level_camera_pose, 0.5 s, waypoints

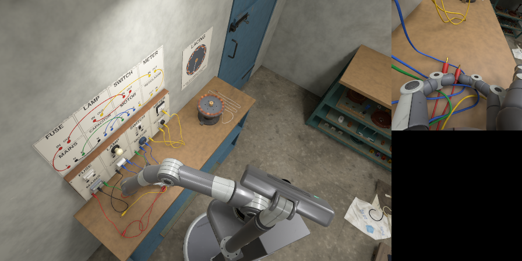R -123 1547 656, 50 61 61, 83 -14 -54, 6, tips 0 -16 157, 30 125 157, 0 13 161, -30 125 157. Base. Camera 2381, 6 85 53, 100 -7 0
R469887414550561561583486446006t500500500i500500500m500500500r500500500 B500500500

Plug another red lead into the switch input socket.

R470886415551561561583485446000t500516491i500487511m500474482r500487510
